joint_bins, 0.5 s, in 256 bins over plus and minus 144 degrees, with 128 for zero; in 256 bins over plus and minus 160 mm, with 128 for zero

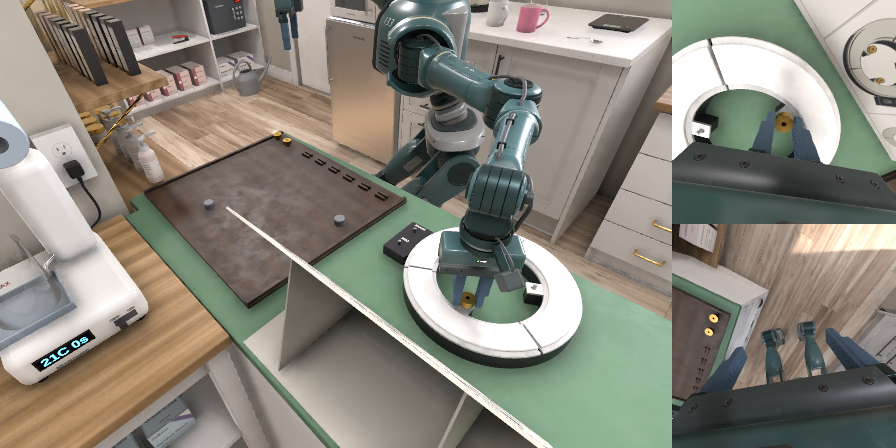R joints 120 18 -92 90 -61 97 -107, 416 -28 233, 0 0 -100, 0 -100 0, 110. L joints 90 123 -86 54 88 -92 18, -14 790 55, 0 2 -100, 100 -5 0, 24. Torso joints 301. Base. Camera 130 1200 559, 11 -75 -65, -99 -11 -5

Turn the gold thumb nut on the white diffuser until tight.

128 128 128 128 128 128 128 255 128 128 128 127 129 128 72 0 128 128 128 128
